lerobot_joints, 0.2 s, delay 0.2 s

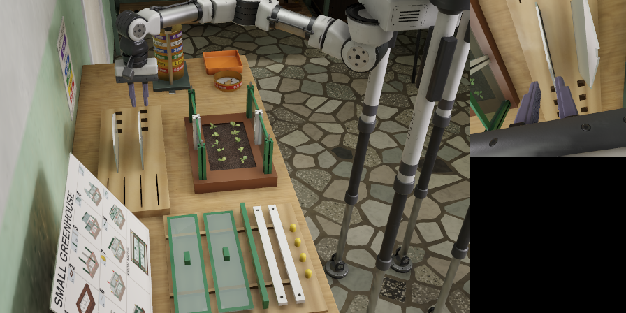R joints 39 99 -88 71 98 -94 -57, 861 -37 184, 0 1 -100, 100 -1 0, 22. Torso joints 638. Base. Camera 830 1316 1013, -14 -78 -61, -99 17 1
{"j1.pos": 39.4, "j2.pos": 98.7, "j3.pos": -88.2, "j4.pos": 70.8, "j5.pos": 98.0, "j6.pos": -94.2, "j7.pos": -57.3, "grip.pos": 20, "t1.pos": 638.2, "forward.pos": 0.0, "left.pos": 0.0, "turn_left.pos": 0.0}

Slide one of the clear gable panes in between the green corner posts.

{"j1.pos": 38.3, "j2.pos": 98.5, "j3.pos": -88.3, "j4.pos": 68.8, "j5.pos": 97.3, "j6.pos": -93.9, "j7.pos": -58.2, "grip.pos": 20, "t1.pos": 638.2, "forward.pos": -0.1, "left.pos": 0.0, "turn_left.pos": 0.0}
